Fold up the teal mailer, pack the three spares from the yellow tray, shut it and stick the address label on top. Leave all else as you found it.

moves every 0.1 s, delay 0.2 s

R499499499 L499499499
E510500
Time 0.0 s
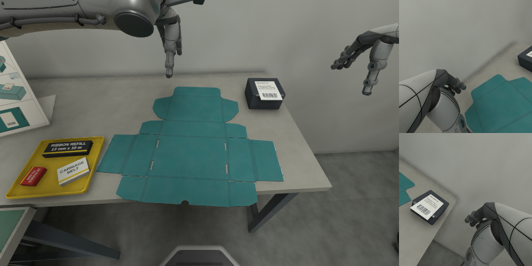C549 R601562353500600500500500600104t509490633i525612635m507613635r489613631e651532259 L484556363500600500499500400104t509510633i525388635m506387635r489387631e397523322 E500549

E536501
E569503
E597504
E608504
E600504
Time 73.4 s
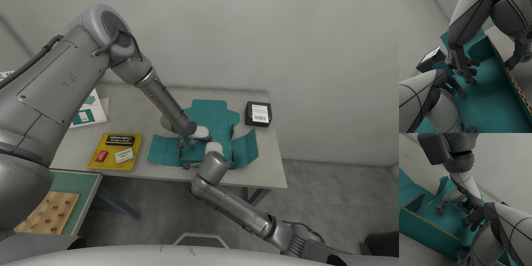C553 R511665338499600508516493598053t515525622i524597637m506592625r488581618e573644256 L504674359500600500404500473041t513489630i516409632m507453580r489456571e450543342 E503553

R500502501496500501500i501506499m500504503r501503503e505497511
R499502501496501502500i501508498m500504503r500504503e506496512 Lt498509501
R500502502496501502500m500504502r500504503
R500502501496500501500m500504502r500504503
R499502501496500501500i500503499m500505502r500504502
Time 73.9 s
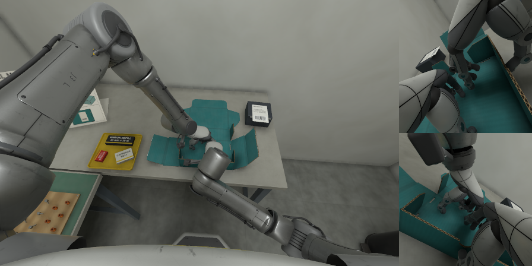C553 R511666338496600502517499599061t515525622i524607636m506598630r489587623e575643260 L504674359500600500404500473041t512489631i516409632m507453580r489456571e451543342 E503553

R499502501496500501500m500504502r500505502
R499502501497500501500m500505502r500505502e501498506 Lt499509500
R499502501497501502500m500505502r500505502e504497509
R499502501496501502500m500505502r500504502e505496510
R499502501496500501500m500505501r500504502e505496510
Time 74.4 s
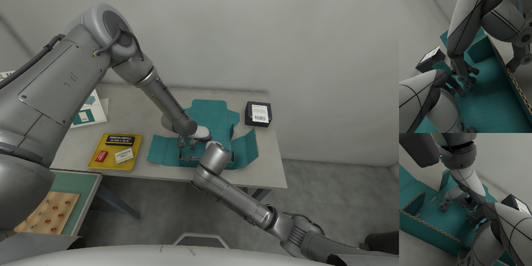C553 R510667338493600495517506598068t515525622i525613635m506605633r489594627e574642262 L504674359500600500404500473042t512489631i516409632m507453580r489456571e451543342 E503553

R499502501496500501500m500504501r500505501e503497508
R499502501496500502500r500505501
R498503501494501503500r500505501
R498504501491501504500r500505501 Lt499508500
R498505501492501503500r500505501
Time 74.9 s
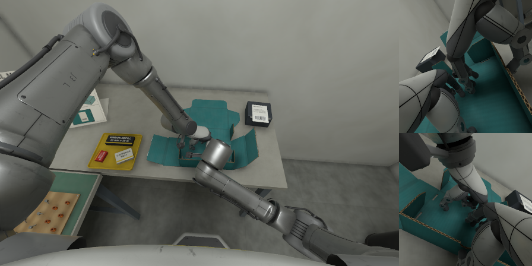C553 R510668337490599489518513598072t515525622i525613635m506613635r489602630e576641265 L504674359500600500404500473042t512489630i516409632m507453580r489456571e451543342 E503553

R498506501494500502500r500505500 Lt499507500i500493501
R499507501496500502500r500505500
R500508500r500504500 Lt499506500
R500511500m501501501 L494500499t499505499
R500512500498500500500m502501501 L488487499499499500500t499506499
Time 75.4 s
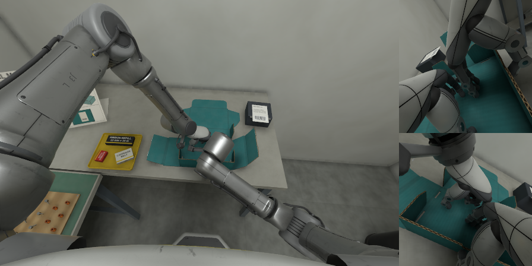C553 R509669338485596478518524595072t515525623i525613635m506612635r489611631e574641266 L504674359501600500404501473042t512489630i516408632m507453580r489456571e450543342 E503553

R500512498 L484474502496494498500t500499500i500499500
Rm503502502 L479467504492487495500t500496501i500505499
L477469505490483493500t501495501i500506499
L477474506488481492500
L478476506488480491500i500502500
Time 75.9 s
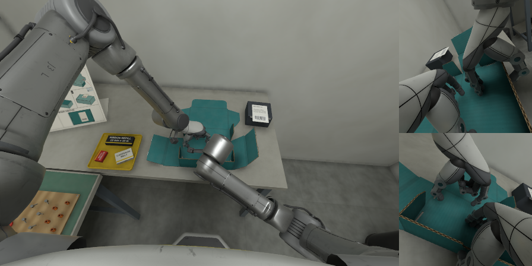C553 R509670338485597481519521596071t515524623i525613635m507610634r489613631e574641265 L497665359505600495407502463048t512492630i516404632m507453580r489456571e439535341 E503553

L478477506488480491500
L478477506488481491500i500501500
L478478504488481492500e464492487
L481480504490483493500e472492488
L485484503492486494500e476494489
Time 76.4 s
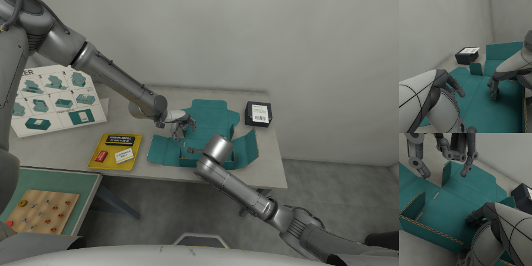C553 R510670338486597481519521596071t515524623i525613635m507610634r489613631e575641265 L486651362526594479427504431042t512489630i516409632m507453580r489456571e414531336 E503553

L491491502494491496500e485497493
L497496501e496499498
hold
hold
hold
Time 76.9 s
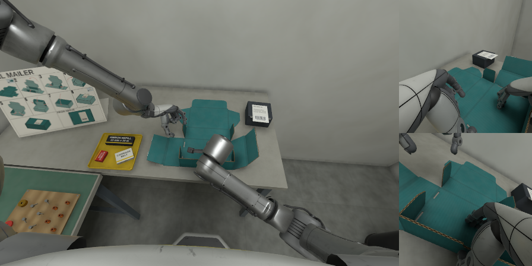C553 R510670338486597481519521596071t515524623i525613635m507610634r489613631e575641265 L480643363539588474444500417042t512489630i516409632m507453580r489456571e404527332 E503553

hold
hold
L501500501
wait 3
L502501500
L508501497498501498500
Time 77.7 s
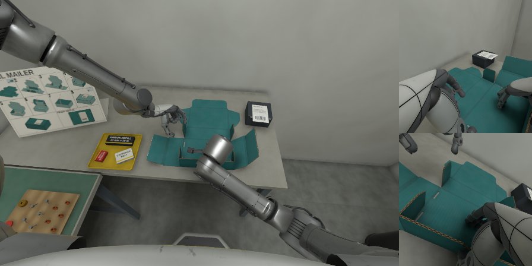C553 R510670338486597481519521596071t515524623i525613635m507610634r489613631e575641265 L480643363539588474444500417042t512489630i516409632m507453580r489456571e404527332 E503553

L517502494496503495500
L525502491494504493500
L531501489492505492500
L533500489491505491500
Re500500500 L532499492490505491500e485547495
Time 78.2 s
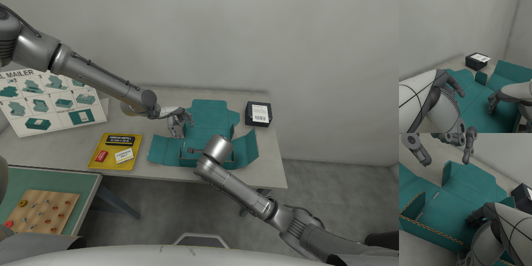C553 R510670338486597481519521596071t515524623i525613635m507610634r489613631e575641265 L489644359544583465440498420042t512489630i516409632m507453580r489456571e403533332 E503553

L528497496490503491500e481553490
L519496503491500493500e481555486
L509497510492497495500e481555482
L497499517493493497500e481554478
L486501523494490500500e481551474
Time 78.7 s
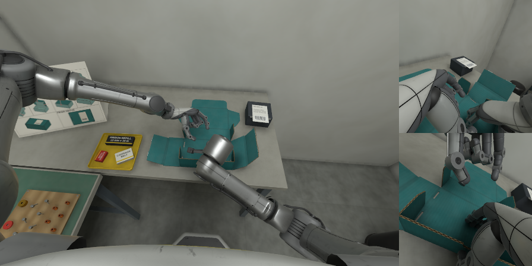C553 R510670338486597481519521596071t515524623i525613635m507610634r489613631e575641265 L503642357552569449435493425042t512489630i516409632m507453580r489456571e396557329 E503553

L476504527495487502500e483545473
L468507527495485503500e485539473
L464509525495485504500e487533474
L465509521496486505500e489527476
L469508516497488504500e492520481
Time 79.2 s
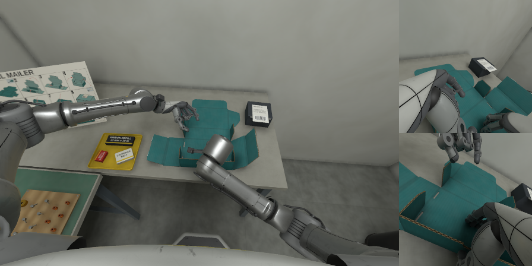C553 R510670338486597481519521596071t515524623i525613635m507610634r489613631e575641265 L491644371561565454453482414042t512489630i516409632m507453580r489456571e387582316 E503553

L478505511498491503500e494513487
L489503506499495502500e498506494
L497501502e500502498
hold
hold
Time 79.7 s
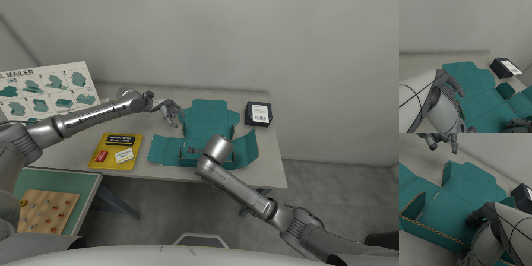C553 R510670338486597481519521596071t515524623i525613635m507610634r489613631e575641266 L479647378564566461469476408042t512489630i516409632m507453580r489456571e383592307 E503553

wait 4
Lt500501500i500499500
L501500500t498508502i501489499m500498508r500500503
Lt496526501i503472494m498482529r499497519
Lt494538494i506461487m498443541r497466545
Lt495537485i507463483m500415524r495417540
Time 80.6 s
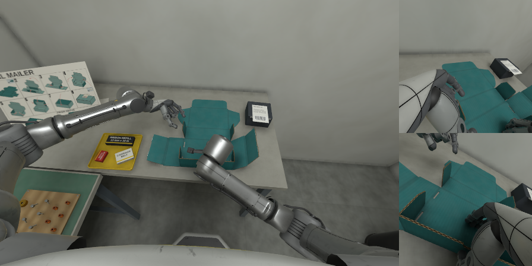C553 R510670338486597482519521596071t515524623i525613635m507610634r489613631e575641265 L479647377564566461469476408051t512494632i517402631m507452585r489456573e383592307 E503553

Lt497525484i506477487m502425502r500407515
L501499500i503488492m502458490r503436491
Lt500505495m501485493
Lr501493495
L501504499t500500499i500504504m500502503r500501503
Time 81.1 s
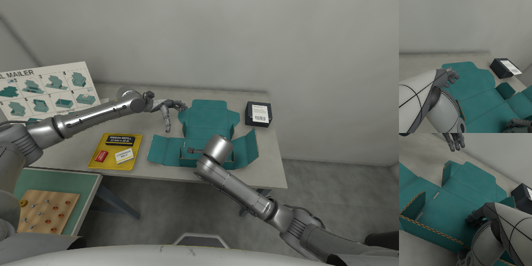C553 R510670338486597482519521596071t515524623i525613635m507610634r489613631e575641265 L479647377564566461469476408104t506538616i525358613m506360614r488361611e383592307 E503553

L502514497t500496503i500508507m500507507r500506507
L504523495t501492506i500511509m500510509r500510510
L505526494t501491509i500506505m500511509r500506505
L504524494t501491507i500505504m500505504r500506505
L503520490t500498503i500504504m500504503r500504503
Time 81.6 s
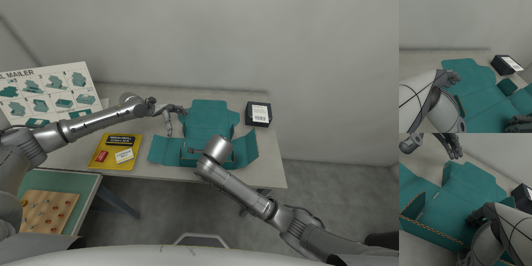C553 R510670338486597482519521596071t515524623i525613635m507610634r489613631e575641265 L480654376564566461469476408104t506534619i525367620m506366621r489366618e384595306 E503553

L502512487t500497502i501500500m500501500
L500501485499500500500t499495503i500503501m500503501
L498493483499501500500t499486506i500507502m500505502r500505504
L499487480t499481507i499510504m499509503r501505502
L500485477t498485505m499508503
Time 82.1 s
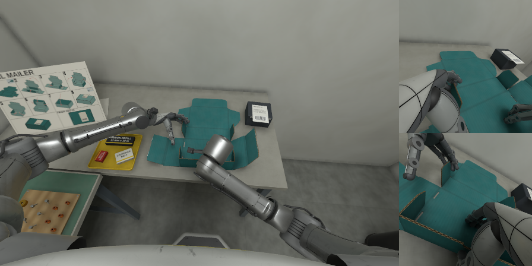C553 R510670338486597482519521596071t515524623i525613635m507610635r489613631e575641265 L481660370564566461469476408104t507525627i525371623m507369623r488368620e384599302 E503553

L501488473500499500500t498496501i500502501m499505502r502509503
Rm499506501 L502492469502497500500t497506498i500497500m499501501r502508504
Rm498506501 L503498467502496499500t498517493i501493498m498496499r501510505
Rm498507501 L503503468502496499500m498495499
L504508471503495499500m498495499
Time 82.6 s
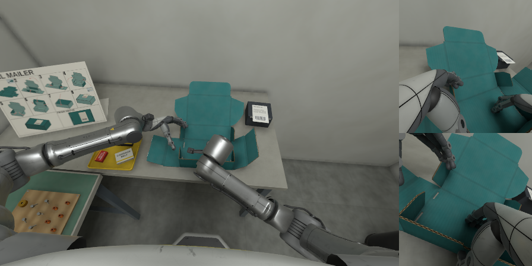C553 R510670338486597481519521596071t515524623i525613635m507610635r489613631e575641265 L480653358565569466472480406104t508515631i524377626m508375626r489360615e376600293 E503553

Rm499506501 L506512476504494499500m497497499r499516508
Rm500506501 L507511483504494499500i500499500r503515507
L506510488504494499500m495503501r503515507
L505510492504494499500m494503501r504515507e511522475
L505509494503494499500r505513506
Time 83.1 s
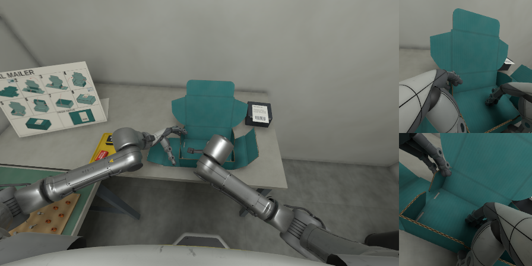C553 R510670338486597482518521596071t515524623i525613635m506610634r489613631e575641266 L482657347568571482482492402104t507527625i525372625m510369624r485368619e377614274 E503553

L506509495503494499500m493500500r505512505
L506509496503494499500m492499500r506512505
L505509497502495499500
L504508498502496499500m491498499r507511504
L504508499501496499500
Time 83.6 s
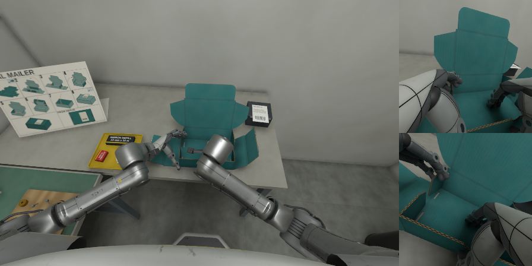C553 R510670338486597482518521596071t515524623i525613635m506610634r489613631e575641266 L484659346570571498494503400104t507527626i525372625m510373626r485372622e384626260 E503553

L504507499500497499500m490497499r508511503
L503506500499498499500m489497499r508510503
Lr509510503
Lm488497498
Lr510510503
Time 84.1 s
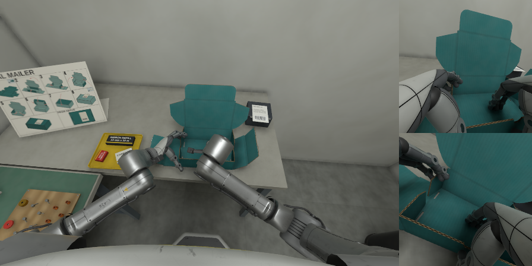C553 R509670338486597482518521596071t515524623i525613635m506610634r489613631e575641266 L485661346570571506499509400104t507527626i525372625m510373626r486372622e391632252 E503553

L501505500m487497498
L501506498m486497498r511510503
L502507497
L502508497m485497499r512511503
L501508497m484497499
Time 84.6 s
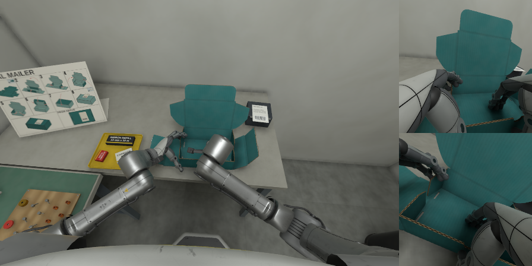C553 R509670338486597482518521596071t515524623i525613635m506610634r489613631e575641266 L485661345570571506500509400104t507527626i525372625m510372625r486371621e391632252 E503553

L501507498496500499500r513512504
Lm483498499
hold
Lm482498499r514514504
Lr511514505
Lt501491505
Lt502483507
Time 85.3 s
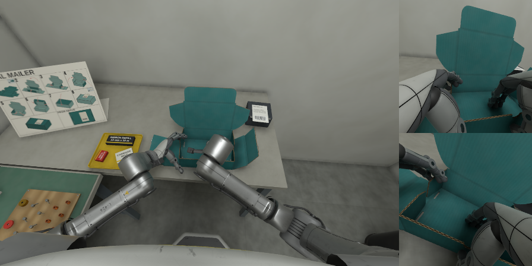C553 R509670338486597482518521596071t515524623i525613635m506610634r489613631e575641266 L485662344570571507500510400104t507527626i525372625m510371625r486369621e392633250 E503553

Lt502481506m482498499r511513504
Lt504471507
Lt504474505
Lt502483503
Lt501494501
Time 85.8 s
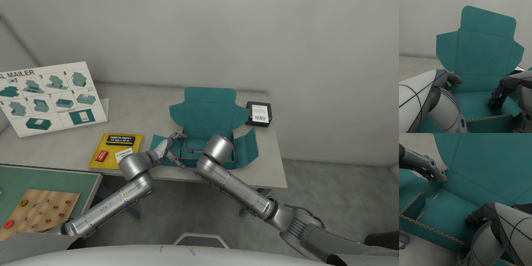C553 R509670338486597482518521596071t515524623i525613635m506610634r489613631e575641266 L485662344570571507500510400104t510499635i525372625m510371625r486370621e392633250 E503553

Lt499506499
Lt499507499
hold
hold
L502507501m482497498
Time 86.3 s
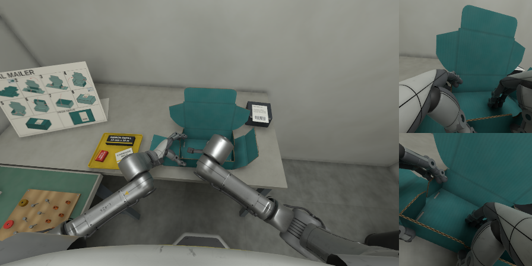C553 R509670338486597482518521596071t515525623i525613635m506611634r489613631e575641266 L485662344570571507500510400104t511496636i525372625m509372626r486370621e392633250 E503553

L502508502
L502509502
L503510502
hold
hold
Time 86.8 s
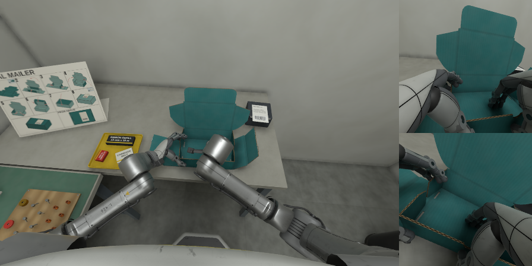C553 R509670339486597482518521596071t515525623i525613635m506611634r489613631e575641267 L485662344570571508500511401104t511497635i525372625m510372626r486370621e392633249 E503553

L502509502m482498498
hold
hold
hold
L502508501
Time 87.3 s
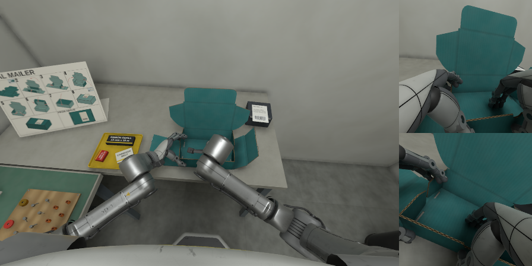C553 R509670339486597482518521596071t515525623i525613635m506611634r489613631e575641267 L485663344570571509501512401104t511497635i525372625m510373625r486370621e393634249 E503553

L502507500
L502506499
L502506497
L502506496r511513505
L501506497m483496498r511514505
L501506499m484495498
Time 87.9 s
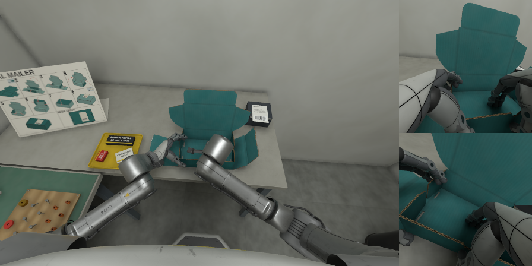C553 R509670338486597482518521596071t515524623i525613635m506611634r489613631e575641266 L485663343570571508500510401104t511497635i525372625m509373625r486370621e393634248 E503553

L502505500
Lm484494497r511515505
Lr511516505
L501505501
R501510499
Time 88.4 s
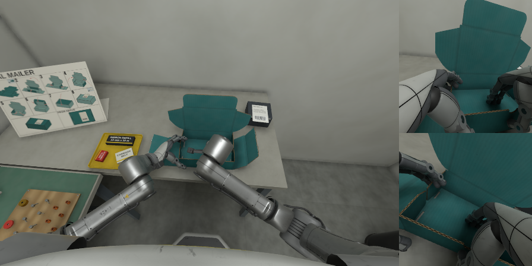C553 R509670338486597482518521596071t515524623i525613635m506611634r489613631e575641266 L485663342570571507500509400104t511497635i525372625m508374626r486369621e392633247 E503553

Lm484493496
Lr511517506
Lm484492496
hold
Lt498514497m485491496r510518506
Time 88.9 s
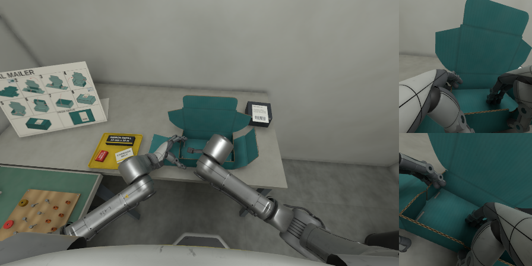C553 R509670338486597482518521596071t515524623i525613635m506611634r489613631e575641266 L485663342570571507500509400104t511497635i525372625m508374626r486369621e392633247 E503553

Lt499510498
Lt500504499
Lt502485502
Lt503477504m485491495r510519506
Lm485490495
hold
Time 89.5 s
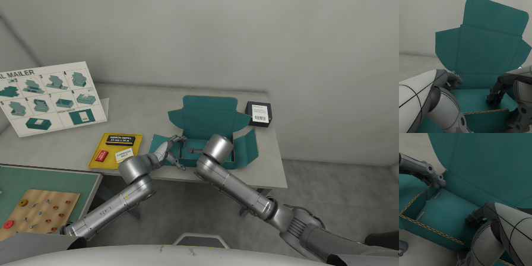C553 R509670338486597482518521596071t515524623i525613635m506611634r489613631e575641266 L485663342570571507500509400104t510498635i525372625m508373626r486369621e392633247 E503553

hold
Lr510520506
Lt500499500m485489495
Lt500499500
Lt500499500m485489494r509520507
Lt500499500m485489494r509521507
R501505498 Lt500499500
R501492498e505495511 Lt500499500m485488494
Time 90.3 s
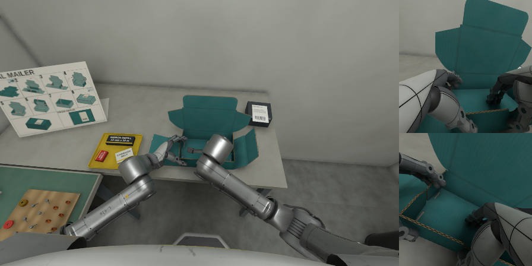C553 R509670338486597482518521596071t515524623i525613635m506611634r489613631e575641266 L485663342570571507500509400094t513483638i525372625m508373626r486369621e392633247 E503553

R502474498m501501501e510491521 Lt500501500
R504456496m501497500e505490522 Lt499510499r509522507
R506449493e498492519 Lt499508499m485492496r509523507
R507451492e495493517 Lt499504499
R506463494 Lt500496500m486494496
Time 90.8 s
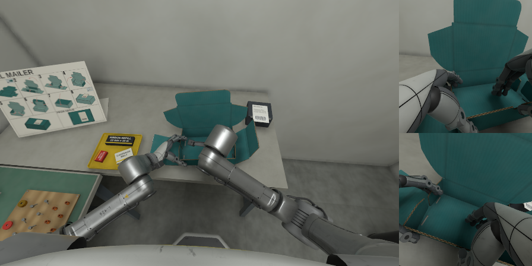C553 R510657336485596478518524595071t516526622i525613635m507613635r489613631e577638271 L485663341570571507500509400102t512489637i525372625m507370625r486369621e392633246 E503553

R504482497 Lt501494501m486496497r509524507
R502494499
hold
hold
hold
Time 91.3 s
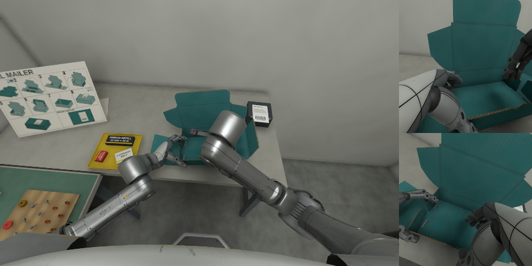C553 R512644334485596477518525595071t516526622i525613635m507613635r489613631e576636277 L485663341570571506500509400101t512488637i525372625m507370625r486369621e392633246 E503553

hold
R501500498
R502500498
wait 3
Rt500499502
Rt498490509
Rt495476512
Rt494469508
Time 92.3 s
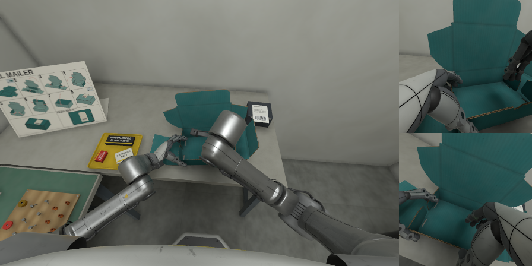C553 R513644334485596477518526595071t516526622i525613635m507613635r489613631e576636277 L485663341570571506500509400101t512488637i525372625m507370625r486369621e392633246 E503553

Rt496478503
Rt498487499
Rt499494499
hold
R501499499t500503500i500496501m500499500r500499500
